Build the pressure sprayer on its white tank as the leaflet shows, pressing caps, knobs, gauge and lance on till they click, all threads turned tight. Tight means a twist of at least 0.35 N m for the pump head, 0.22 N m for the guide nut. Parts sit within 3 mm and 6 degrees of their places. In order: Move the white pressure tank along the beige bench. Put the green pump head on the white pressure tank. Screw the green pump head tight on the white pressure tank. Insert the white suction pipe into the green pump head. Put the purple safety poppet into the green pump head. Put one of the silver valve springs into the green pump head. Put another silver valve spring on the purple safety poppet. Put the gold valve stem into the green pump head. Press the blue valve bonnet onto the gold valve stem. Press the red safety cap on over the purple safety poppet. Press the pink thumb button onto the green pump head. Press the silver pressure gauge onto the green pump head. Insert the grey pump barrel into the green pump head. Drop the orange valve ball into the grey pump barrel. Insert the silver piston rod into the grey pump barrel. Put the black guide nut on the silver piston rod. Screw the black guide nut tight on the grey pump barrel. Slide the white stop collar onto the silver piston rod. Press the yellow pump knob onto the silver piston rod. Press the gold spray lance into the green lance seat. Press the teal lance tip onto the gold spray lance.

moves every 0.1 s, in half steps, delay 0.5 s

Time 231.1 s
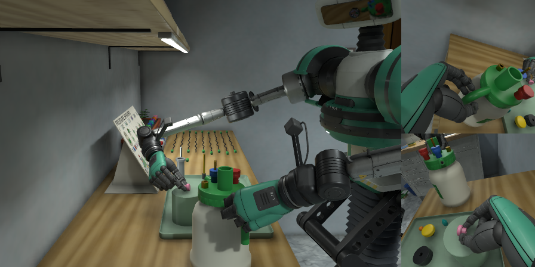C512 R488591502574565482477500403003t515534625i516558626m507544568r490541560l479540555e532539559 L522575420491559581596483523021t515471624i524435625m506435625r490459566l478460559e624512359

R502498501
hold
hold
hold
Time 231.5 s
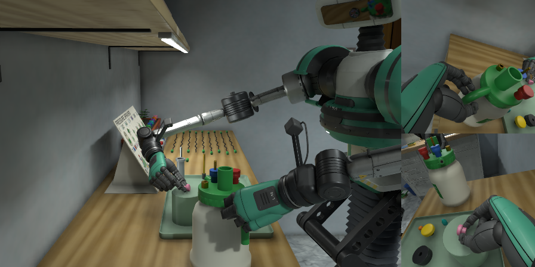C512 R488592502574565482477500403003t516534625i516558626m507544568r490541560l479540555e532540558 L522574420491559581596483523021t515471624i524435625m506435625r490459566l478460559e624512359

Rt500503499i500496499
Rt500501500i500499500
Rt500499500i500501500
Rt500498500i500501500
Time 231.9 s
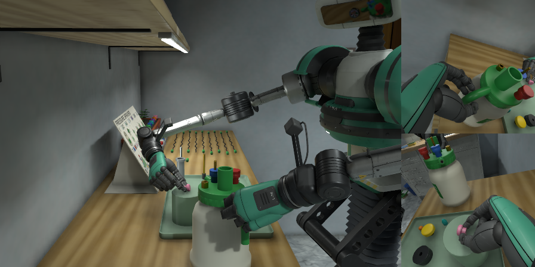C512 R488591502574565482477500403003t515534625i516558626m507544568r490541560l479540555e532540559 L522574420491559581596483523021t515471624i524435625m506435625r490459566l478460559e624512359

Rt500498500i500502500
Rt500497500i500503500
Rt500494500i499507500m500500502r500500502l500500501
Rt500492499i499509499m500499503l500500502
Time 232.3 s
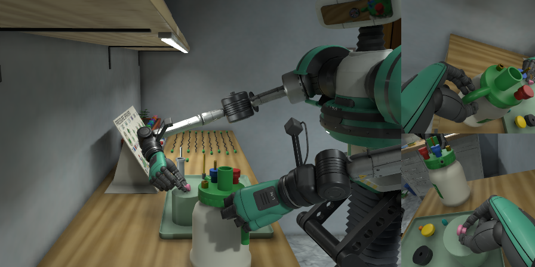C512 R488591502574565482477500403004t515533625i516559626m507544568r490541560l479540555e532540559 L522574420491559581596483523021t515471624i524435625m506435625r490459566l478460559e624512359

Rm500499504r500500502
Rt500498500r500500502l500500502
Ri500501500m499500502r500500502
Rm499500502r500500502l500500502
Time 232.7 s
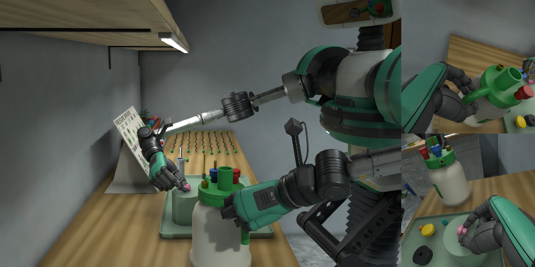C512 R488591502574565482477500403010t515529625i516563626m507544569r490541560l479540555e532540559 L522575420491559581596483523021t515471624i524435625m506435625r490459566l478460559e624512359

Rr500500502
hold
R500498500r500499501l501500501
Rr500499501
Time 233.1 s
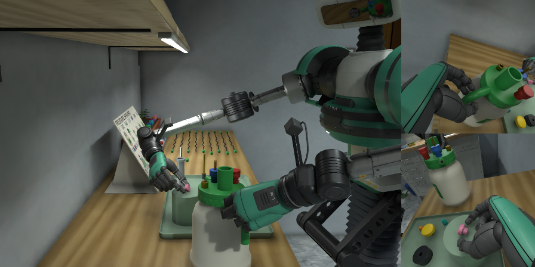C512 R488591502574565482477500403018t515524624i515570625m506543573r490541563l478540557e532540559 L522575420491559581596483523021t515471624i524435625m506435625r490459566l478460559e624512359

Rl501499501
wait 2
R503496499504500512500t500499500i500501500
R508492497506500526500
R512490498508502533500
R512492498509502536500
R512492498509502536500
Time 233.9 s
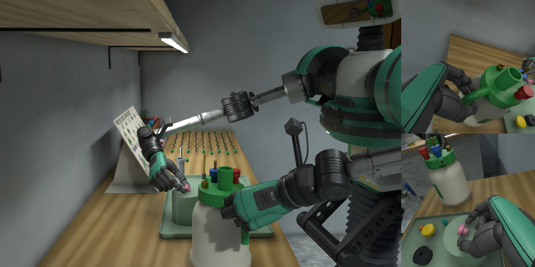C512 R488591502574565482477500403017t515524625i515570625m506543574r490540566l479539560e532540559 L522575420491559581596483523021t515471624i524435625m506435625r490459566l478460559e624512359

R510492497509502536500
R510492496509502536500
R512494496510502534500
R512494498510502534500e520476541
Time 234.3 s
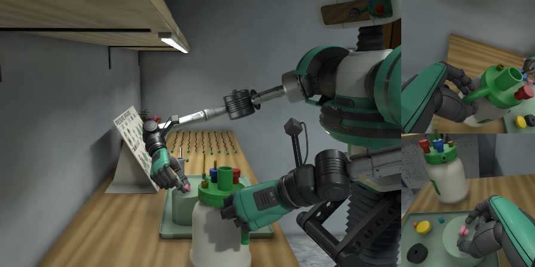C512 R489590502564575485476500403019t515523625i515571625m506543574r490540566l479539560e535538569 L522575420491559581596483523021t515471624i524435625m506435625r490459566l478460559e624512359

R509496499510502534500
R505496498509502536500
R505498498509502536500
R507500499510500534500
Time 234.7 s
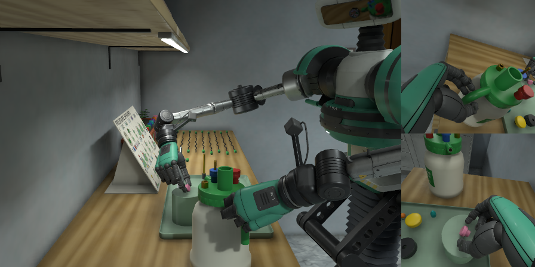C512 R490589501540591490475500403019t515523625i515571625m506543574r490540566l479539560e541534582 L522575420491559581596483523021t515471624i524435625m506435625r490459566l478460559e624512359

R507500499510500534500
R507500499510502534500
R507500499510502534500
R507500499512502535500
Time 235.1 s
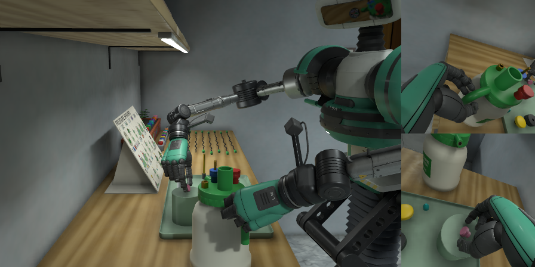C512 R491589501519598495473501404019t515523625i515571625m506543574r490540566l479539560e544531587 L522574420491559581596483523021t515471624i524435625m506435625r490459566l478460559e624512359

R507502499512502535500
R505500498511502537500
R505500498510502534500
R504500500506500522500
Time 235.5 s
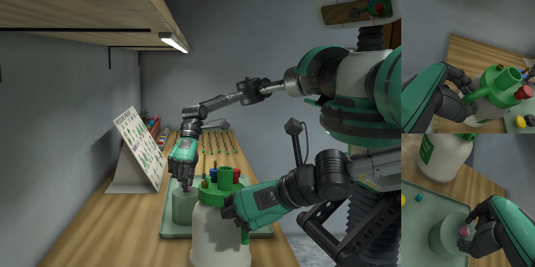C512 R491589501495600502472500404019t515523625i515571625m506543574r490540566l479539560e548529592 L522574420491559581596483523021t515471624i524435625m506435625r490459566l478460559e624512359

hold
hold
hold
R498506499t501503500i500498500
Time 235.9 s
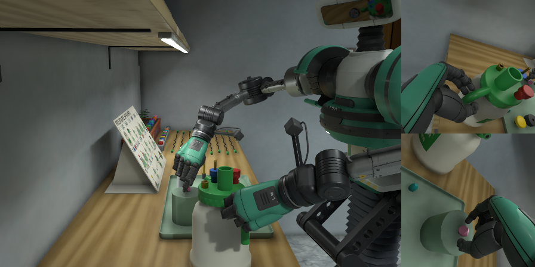C512 R492589501470595509471500404019t515523625i515571625m506543574r490540566l479539560e550529594 L522574420491559581596483523021t515471624i524435625m506435625r490459566l478460559e624512359

R498510499t500508499i500493499m500500498r500500498l500501498
R498508499t500502500i500498500m500501500r500501500l500501500
Rt500499500m500500501r500500501
R500500500r500500501l500500501
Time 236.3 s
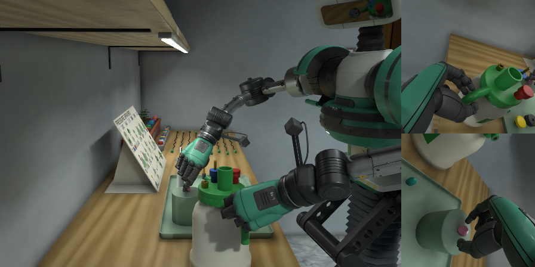C512 R492589501462592512471500404019t515523625i515571625m506543574r490540566l479539560e551529595 L522574420491559581596483523021t515471624i524435625m506435625r490459566l478460559e624512359

hold
Ri499500500
Rt500505500i500495500
Ri500495500
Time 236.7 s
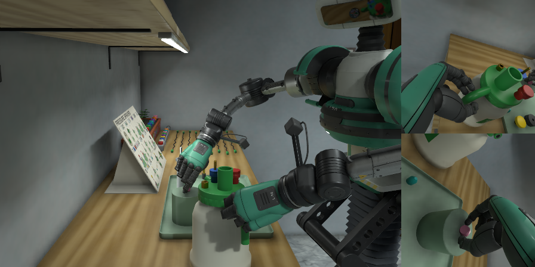C512 R492590501462592512471500404014t515526624i516568625m506543574r490540566l479540560e551530595 L522574420491559581596483523021t515471624i524435625m506435625r490459566l478460559e624512359

Rt500505500i500494500
Rt500504500i500494500
Rt500502499i500496499
Rt500507498i501493498m500500497r500500497l500500498
Rl501500497
R500496500t501509498i501493498m500500497r500500497
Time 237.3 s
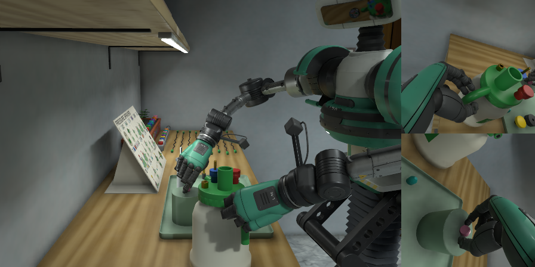C512 R492590501462592512471500404010t515529624i516565626m506543574r490540566l478539560e551530595 L522574420491559581596483523021t515471624i524435625m506435625r490459566l478460559e624512359

R500492500m500500497r500500497l501501498
R500490500m500500497r500500497l500500498
R502492501m500500497r500500497l500500498
hold
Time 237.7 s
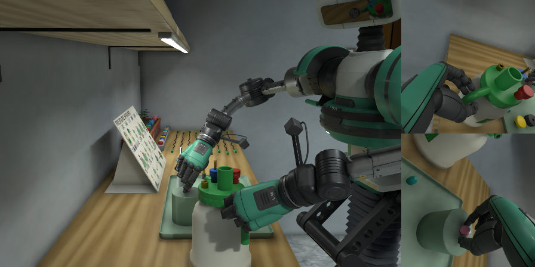C512 R492590501462592512471500404008t515530624i515563626m506543573r490540565l478540559e551530595 L522574420491559581596483523021t515471624i524435625m506435625r490459566l478460559e624512359

Ri501492498m500500497r500501498l500501498
hold
hold
R497498501497500486500m500501498r500501499l500501499
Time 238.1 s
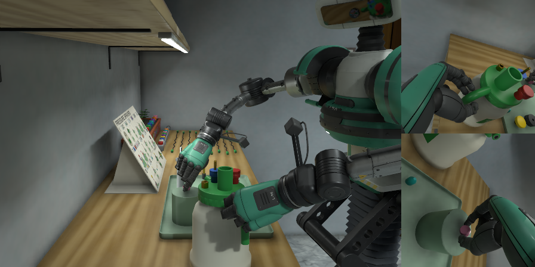C512 R492589501462592512471500404008t515530624i516563626m506543569r490540561l479540555e551529595 L522574420491559581596483523021t515471624i524435625m506435625r490459566l478460559e624512359

R495496502492500471500e488484493
R493494501488502465500
R494494500488502465500
R496496500489500463500
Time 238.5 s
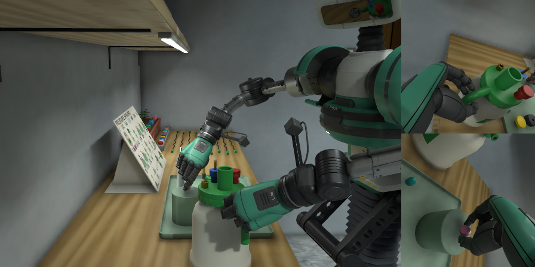C512 R492589501462592512471500404008t515530624i516563626m506543566r490541559l478541553e551529595 L522574420491559581596483523021t515471624i524435625m506435625r490459566l478460559e624512359

R495494502489500463500
R495496502489500463500
R493498501489500463500
R495500502489500463500
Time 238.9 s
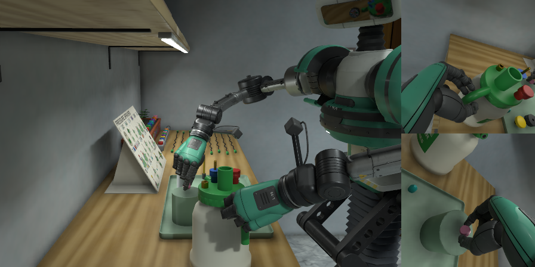C512 R492589501479598507470500405008t515530624i516563626m506545564r490542558l478542553e550527594 L522574420491559581596483523021t515471624i524435625m506435625r490459566l478460559e624512359

R495500502488500465500
R495502502488500465500
R493502501489500463500
R495502502489500463500
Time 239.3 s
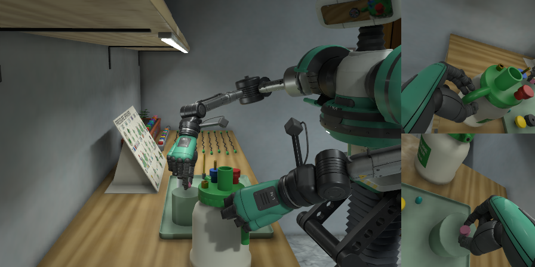C512 R491588501508600499471501404008t515530624i516563626m506545564r490542558l478542553e546528590 L522575420491559581596483523021t515471624i524435625m506435625r490459566l478460559e624512359

R495504502489502463500e479512466
R495506502488502465500
R493504501490500466500
R495506502491500464500
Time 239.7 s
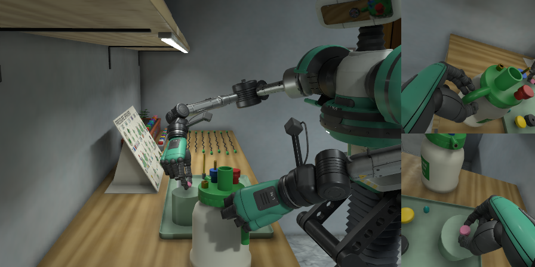C512 R491588501533594492471501404008t515530624i516563626m506545564r490542558l478542553e542532585 L522574420491559581596483523021t515471624i524435625m506435625r490459566l478460559e624512359

R496506500490500466500
R497504501494500478500
R500500500
hold
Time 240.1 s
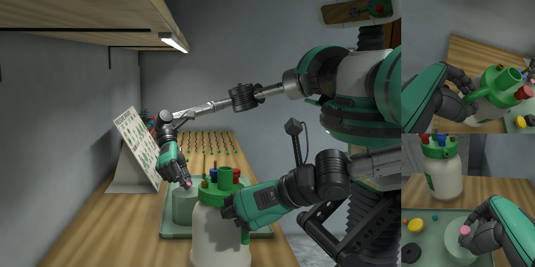C512 R491589501552584485471501404008t515530624i516563626m506545564r490542558l478542553e539534579 L522574420491559581596483523021t515471624i524435625m506435625r490459566l478460559e624512359

R502500501
hold
R500504500
R500508500498500499500
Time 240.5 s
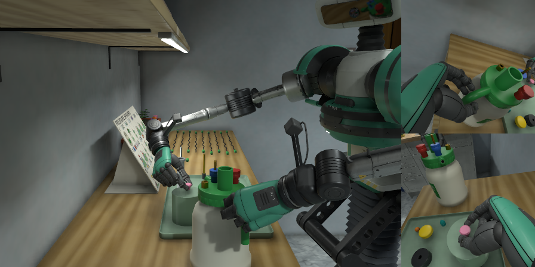C512 R490589501568571481471502404008t515530624i516563626m506545564r490542558l478542553e536538570 L522575420491559581596483523021t515471624i524435625m506435625r490459566l478460559e624512359

R500510500
R500508500
R500504500
R500504500
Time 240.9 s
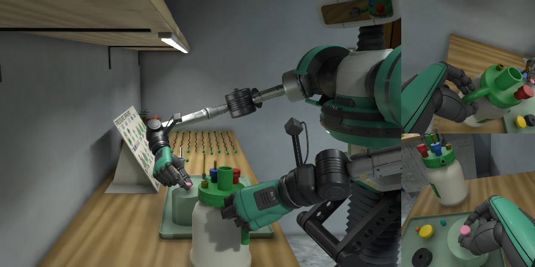C512 R491589502567571481471502404008t515530624i516563626m506545564r490542558l478542553e536538571 L522575420491559581596483523021t515471624i524435625m506435625r490459566l478460559e624512359

R500504500
R500500500
R500498500
hold
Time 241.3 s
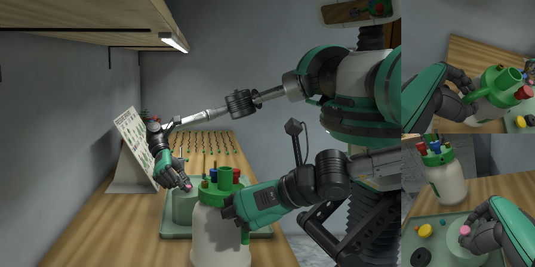C512 R491591502568571481471501404008t515530624i516563626m506545564r490542558l478542553e536538570 L522575420491559581596483523021t515471624i524435625m506435625r490459566l478460559e624512359

hold
hold
hold
Rt499506498i500494498r500501499
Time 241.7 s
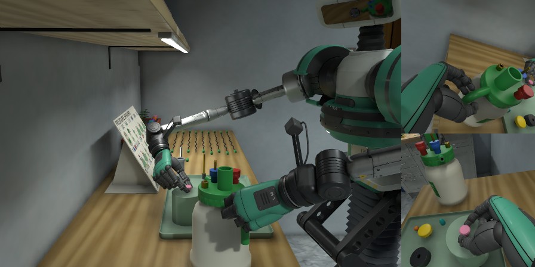C512 R491591501568571481471501404008t516530624i516562626m506544564r490542558l478542553e536539570 L522575420491559581596483523021t515471624i524435625m506435625r490459566l478460559e624512359

Rt500502499i500498499
Rt500499500i500501500r500499500
Ri500501500r500499501
Rt500498500i500502500
Rt500498500i500502500
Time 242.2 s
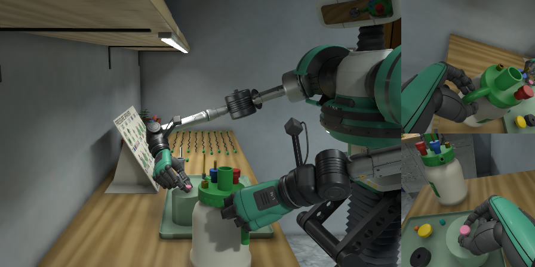C512 R491591501568571481471501404008t516530624i516562626m506544564r490542558l478542553e536539570 L522574420491559581596483523021t515471624i524435625m506435625r490459566l478460559e624512359

Rt500495500i500505500m500500501r500500501l500500501
Rt500494500i500508500m500501503r500499503
Ri500506500m500501504r500498503l501497503
Rm500500506r500498503l500499503
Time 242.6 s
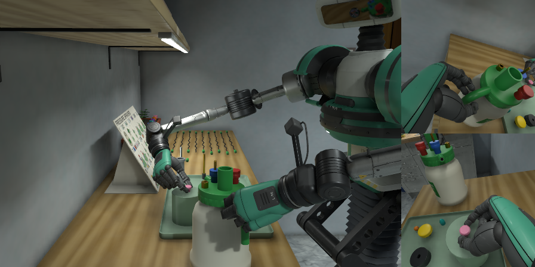C512 R490591501568571481471501404011t515528624i515564626m506544564r490541558l478542553e536539570 L522575420491559581596483523021t515471624i524435625m506435625r490459566l478460559e624512359

Rm500499505r500500502l500500503
Rm500499504r500500502l500500503
R500498500m500499503r500500502l500500502
R500490500m500500502r500500502
